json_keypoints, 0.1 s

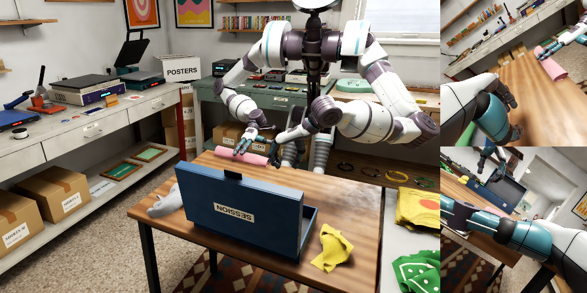R 410 -210 766, 45 0 -90, 90 -1 45, 119, tips 154 2 40, 37 178 120, 6 186 129. L 659 55 922, -1 0 -100, -17 99 0, 40, tips 22 -28 153, 30 -88 155, 6 -89 155. Base. Camera 1655 294 1456, -80 -42 -42, -45 89 -2
{"right": {"points": [356.5, -209.5, 873.8, 347.8, -209.4, 735.4, 472.2, -210.2, 797.3], "thumb": [154.4, 2.1, 39.8], "index": [37.3, 177.6, 119.7], "middle": [6.3, 186.5, 129.0]}, "left": {"points": [660.4, 55.1, 1042.1, 654.4, 85.1, 922.2, 664.5, 25.8, 922.0], "thumb": [21.6, -27.8, 153.2], "index": [29.8, -88.2, 155.0], "middle": [5.9, -88.6, 154.7]}, "base": [0.0, 0.0, 0.000]}

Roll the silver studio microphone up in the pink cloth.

{"right": {"points": [368.2, -209.7, 886.2, 356.4, -209.4, 748.0, 482.2, -211.3, 807.2], "thumb": [154.0, 0.7, 38.2], "index": [37.3, 178.1, 118.7], "middle": [6.3, 186.9, 128.6]}, "left": {"points": [660.6, 55.0, 1042.0, 654.7, 84.9, 922.1, 664.7, 25.8, 921.8], "thumb": [21.6, -27.0, 152.8], "index": [29.8, -88.3, 155.0], "middle": [5.9, -88.7, 154.7]}, "base": [-0.1, 0.2, 0.000]}
